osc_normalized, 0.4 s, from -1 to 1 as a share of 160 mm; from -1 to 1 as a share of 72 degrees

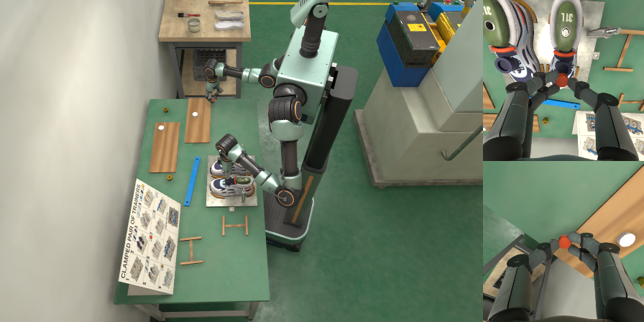R 546 -221 927, 1 -1 -100, 43 90 0, 13, tips 0 -15 145, 12 15 147, -12 14 146. L 271 296 1030, 0 0 -100, -34 94 0, 12, tips 0 15 146, 12 -15 146, -12 -13 147. Base. Camera -6 1008 2323, 16 -52 -84, -95 -31 2

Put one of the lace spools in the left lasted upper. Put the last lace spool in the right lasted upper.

[0.000, 0.000, 0.000, 0.000, 0.000, 0.000, 1.00, 0.000, 0.000, 0.000, 0.000, 0.000, 0.000, 0.000, 0.000, 0.000, -0.019, 0.007, -0.131, 0.000, 0.000, 0.000, 1.00, 0.000, 0.000, 0.000, 0.000, 0.000, 0.000, 0.000, 0.000, 0.000, 0.000, 0.000, 0.000]
